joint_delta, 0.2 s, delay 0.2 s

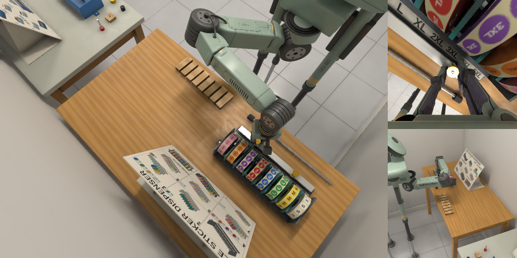R joints 44 108 -80 127 -69 87 44, 562 145 48, 0 0 -100, 65 -76 0, 23. Torso joints 584. Base. Camera 896 174 904, -22 -26 -94, -70 72 -3

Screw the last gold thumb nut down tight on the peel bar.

R500490506501495510657477 B500500500
